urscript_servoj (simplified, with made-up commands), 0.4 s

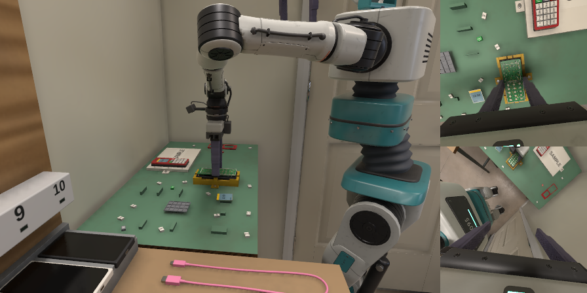R joints 153 7 -106 76 151 -108 0, 313 -27 504, -4 -11 -99, 92 -40 1, 128. L joints 100 56 -124 110 -93 64 -95, 414 285 45, 0 0 -100, 52 -85 0, 53. Torso joints 388. Base. Camera -127 938 388, 60 -74 -30, -78 -63 0
right: servoj([2.6670, 0.1263, -1.8451, 1.3326, 2.6304, -1.8794, -0.0085])
right: rq_move(0)
left: servoj([1.7509, 0.9781, -2.1654, 1.9214, -1.6285, 1.1183, -1.6641])
left: rq_move(150)
set_torso([0.388])
set_base([0.000, 0.000, 0.0000])

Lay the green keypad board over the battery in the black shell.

left: servoj([1.7457, 0.9732, -2.1659, 1.9158, -1.6293, 1.1166, -1.6632])
left: rq_move(155)
set_base([0.000, 0.000, 0.0005])
